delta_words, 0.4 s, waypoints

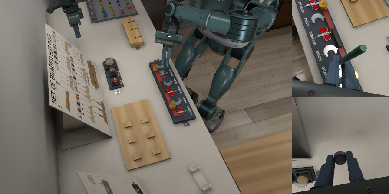R -341 724 975, -1 100 0, -37 0 93, 24. L 59 740 784, -18 81 -55, -96 -1 30, 7. Base. Camera 843, -2 78 63, 100 3 0

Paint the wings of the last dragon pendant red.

R right 0 close 6 L right 6 down 1 near 4 tipaway 0 close 7 B500500500
